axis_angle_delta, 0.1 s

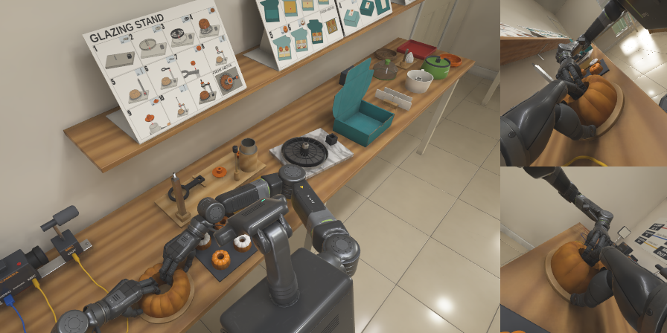R 418 120 40, -6 43 -90, -13 89 44, 60, tips 15 7 124, 24 82 126, 6 81 126, -10 40 66, -21 39 60. L 404 228 40, 6 -43 -90, -13 89 -44, 56, tips 15 -10 125, 24 -81 126, 6 -81 125, -10 -40 66, -21 -39 60. Base. Camera -112 291 987, 54 -48 -69, -66 -75 0

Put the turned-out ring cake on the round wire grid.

right position: 0.0 0.3 -0.1; rotation: 0.96 0.26 -0.14 0.2; gripper: 4.3; thumb: 0.0 0.4 0.0; index: 0.0 -0.3 0.0; middle: 0.0 0.1 0.0; ring: 0.0 0.0 -0.1; little: 0.0 0.0 0.0
left position: 0.0 -0.2 -0.1; gripper: 4.1; thumb: 0.1 -0.8 -0.1; index: 0.0 0.2 0.0; middle: 0.0 0.2 -0.1; ring: -0.1 0.0 0.0; little: 0.0 0.0 -0.1
base: 0.0 0.0 0.0
